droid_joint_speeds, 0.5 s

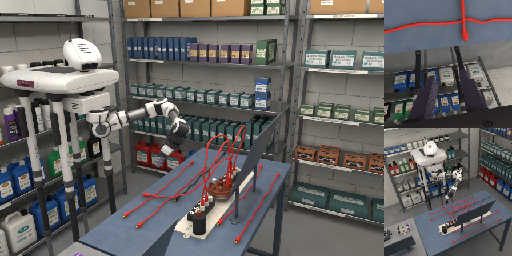R joints -51 104 93 99 -130 -101 -59, 643 -19 169, -51 -10 -86, 17 -99 2, 32. Torso joints 677. Base. Camera 1472 -1234 835, -45 84 -31, 88 47 -1

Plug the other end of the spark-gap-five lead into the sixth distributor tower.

[0.25, -0.33, 0.29, -0.05, -0.08, 0.11, -0.17, 0.71, 0.005, 0.000, 0.000, 0.000]
